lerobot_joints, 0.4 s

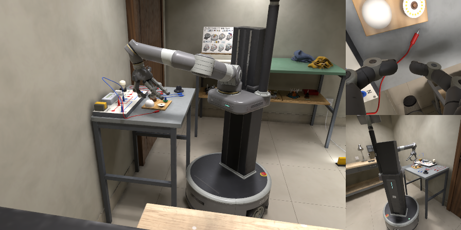R joints -27 72 -97 95 15 132 126, 522 -195 895, -17 11 -98, -38 91 17, 18, tips 0 -21 158, 30 125 157, 0 20 160, -30 122 159. Torso joints 607. Base. Camera 1254 1045 1396, -54 -74 -39, -80 59 -1
{"j1.pos": -26.7, "j2.pos": 71.9, "j3.pos": -97.2, "j4.pos": 95.2, "j5.pos": 15.5, "j6.pos": 132.0, "j7.pos": 126.5, "grip.pos": 12, "thumb_x.pos": 0.0, "thumb_y.pos": -21.3, "thumb_z.pos": 157.9, "index_x.pos": 30.3, "index_y.pos": 124.8, "index_z.pos": 156.8, "middle_x.pos": 0.0, "middle_y.pos": 19.7, "middle_z.pos": 159.8, "ring_x.pos": -30.3, "ring_y.pos": 122.1, "ring_z.pos": 159.4, "t1.pos": 606.9, "forward.pos": 0.0, "left.pos": 0.0, "turn_left.pos": 0.0}

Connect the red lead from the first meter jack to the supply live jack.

{"j1.pos": -31.8, "j2.pos": 81.0, "j3.pos": -99.8, "j4.pos": 102.7, "j5.pos": 18.1, "j6.pos": 134.4, "j7.pos": 136.1, "grip.pos": 12, "thumb_x.pos": 0.0, "thumb_y.pos": -22.1, "thumb_z.pos": 157.5, "index_x.pos": 30.3, "index_y.pos": 124.4, "index_z.pos": 157.0, "middle_x.pos": 0.0, "middle_y.pos": 20.2, "middle_z.pos": 160.1, "ring_x.pos": -30.3, "ring_y.pos": 125.1, "ring_z.pos": 156.3, "t1.pos": 607.2, "forward.pos": 0.2, "left.pos": 0.0, "turn_left.pos": 0.0}
